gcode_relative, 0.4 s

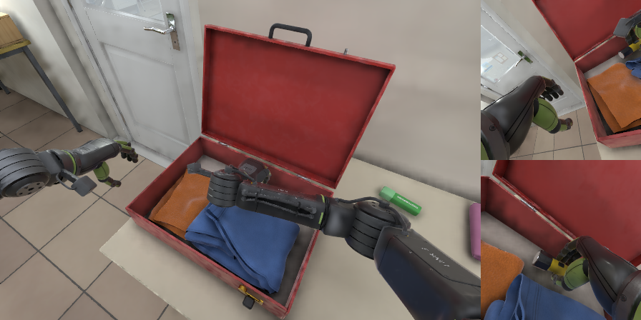R 515 -25 54, 21 -12 -97, 85 -48 24, 30, tips 15 22 124, 21 66 125, 4 69 125, -12 70 121, -27 64 109. L 477 296 156, 24 -9 -97, -90 34 -26, 56, tips 15 -12 124, 21 -82 125, 4 -82 125, -12 -83 121, -28 -85 109. Base. Head 0 48. Camera 102 3 614, 67 0 -74, 0 -100 0

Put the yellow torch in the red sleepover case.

T1 G91 G1 X2.1 Y-3.5 Z-12.1 A0.0 B-0.4 C0.0 S15.8
T1 M100 (thumb) 0.9 0.0 0.0
